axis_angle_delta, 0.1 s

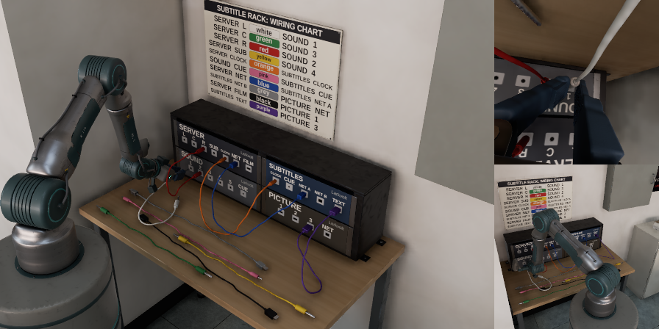R 710 63 67, 84 -7 -54, 18 97 16, 13. Base. Camera -738 -980 1170, 76 40 -52, 46 -89 -1

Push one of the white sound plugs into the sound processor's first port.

position: 0.5 -0.2 0.0; gripper: 0.3
